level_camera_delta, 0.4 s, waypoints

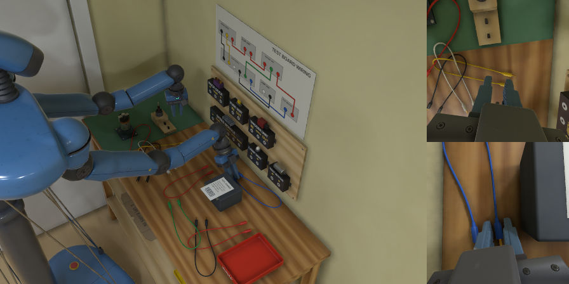R 93 1420 1309, 31 88 -35, -75 0 -66, 21. L -159 1271 1572, -2 100 8, 97 0 25, 22. Base. Camera 1437, 0 68 73, 100 0 0

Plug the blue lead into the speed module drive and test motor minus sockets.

R500497499500500500479 L501501501500500500500 B500500500
